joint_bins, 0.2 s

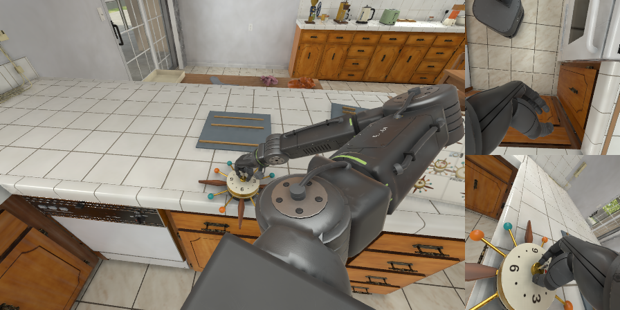R joints 72 121 -111 124 51 -20 35, 271 -493 69, 0 0 -100, 99 -15 0, 9, tips 11 24 105, 13 55 105, 6 37 59, -8 33 53, -18 34 48. L joints 11 97 -30 83 73 -62 -110, 382 714 170, 28 85 -44, 16 41 90, 21, tips 10 -18 104, 17 -47 105, 0 -56 107, -8 -34 51, -18 -31 46. Torso joints 849. Base. Head -62 43. Camera 91 -73 604, 35 -64 -68, -88 -47 0

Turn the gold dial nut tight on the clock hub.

128 128 128 128 128 128 128 28 126 117 130 126 139 131 128 128 128 128 128 128 128 128 128 128 128 128 128 128 128 128 66 128 128 128 128 128 128 128 128 128 128 128 128 128 128 128 128 128 128 128 128 128
